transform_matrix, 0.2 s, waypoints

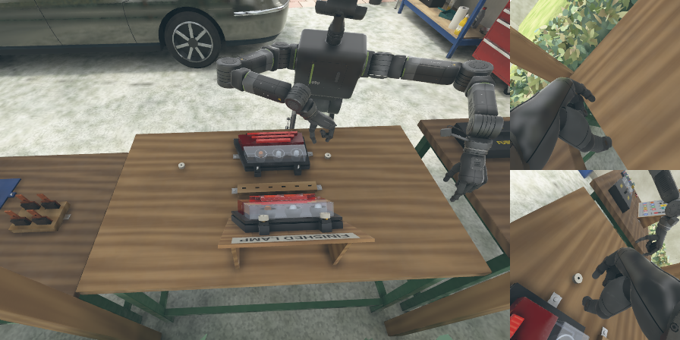R 449 11 97, 17 11 -98, -32 95 5, 21, tips 15 21 124, 16 72 125, 6 43 74, -10 40 66, -22 39 59. L 574 463 73, 0 0 -100, -100 -1 0, 47, tips 15 -5 125, 15 -89 126, 6 -43 74, -10 -40 66, -21 -39 60. Base. Camera 1200 -88 783, -62 -14 -77, -21 98 -1
right matrix: -0.932 -0.320 0.171 0.449 -0.305 0.946 0.106 0.011 -0.196 0.047 -0.979 0.097; gripper: 0.021; thumb: 0.015 0.021 0.124; index: 0.016 0.072 0.125; middle: 0.006 0.043 0.074; ring: -0.010 0.040 0.066; little: -0.022 0.039 0.059
left matrix: 0.008 -1.000 -0.001 0.574 -1.000 -0.008 -0.002 0.463 0.002 0.001 -1.000 0.073; gripper: 0.047; thumb: 0.015 -0.005 0.125; index: 0.015 -0.089 0.126; middle: 0.006 -0.043 0.074; ring: -0.010 -0.040 0.066; little: -0.021 -0.039 0.060
base: 0.000 0.000 0.000

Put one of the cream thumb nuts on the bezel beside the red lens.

right matrix: -0.852 -0.474 0.223 0.444 -0.457 0.881 0.126 0.048 -0.256 0.006 -0.967 0.061; gripper: 0.015; thumb: 0.016 0.028 0.123; index: 0.017 0.064 0.124; middle: 0.005 0.043 0.074; ring: -0.010 0.041 0.066; little: -0.021 0.039 0.060
left middle: 0.006 -0.044 0.074
